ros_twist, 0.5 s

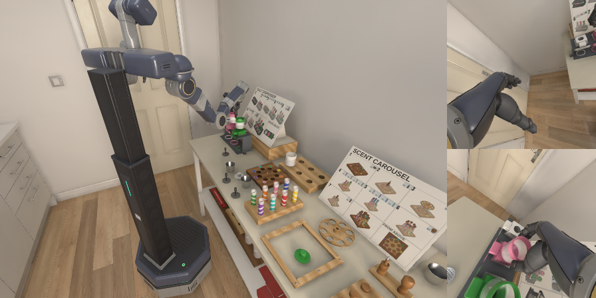R 606 -118 226, -1 -2 -100, 54 84 -2, 51, tips 15 14 124, 24 79 125, 6 80 125, -10 40 62, -21 40 56. L 352 368 465, 0 0 -100, -100 0 0, 96, tips 15 12 123, 21 -106 124, 4 -106 125, -13 -107 122, -28 -104 102. Base. Camera -565 -930 803, 68 53 -51, 60 -80 -4

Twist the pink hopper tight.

right_twist: {linear: {x: -0.001, y: 0.000, z: 0.000}, angular: {x: -0.03, y: -0.04, z: -1.98}}
right_gripper: {position: 0.036}
right_thumb: {thumb_x: 0.000, thumb_y: 0.000, thumb_z: -0.002}
right_index: {index_x: 0.000, index_y: 0.000, index_z: 0.000}
right_middle: {middle_x: 0.000, middle_y: 0.000, middle_z: 0.000}
right_ring: {ring_x: 0.000, ring_y: 0.002, ring_z: -0.006}
right_little: {little_x: -0.001, little_y: 0.001, little_z: -0.006}
left_twist: {linear: {x: 0.000, y: 0.000, z: 0.000}, angular: {x: 0.00, y: 0.00, z: 0.00}}
left_gripper: {position: 0.096}
left_thumb: {thumb_x: 0.000, thumb_y: 0.000, thumb_z: 0.000}
left_index: {index_x: 0.000, index_y: 0.000, index_z: 0.000}
left_middle: {middle_x: 0.000, middle_y: 0.000, middle_z: 0.000}
left_ring: {ring_x: 0.000, ring_y: 0.000, ring_z: 0.000}
left_little: {little_x: 0.000, little_y: 0.000, little_z: 0.000}
cmd_vel: {linear: {x: 0.000, y: 0.000}, angular: {z: 0.000}}
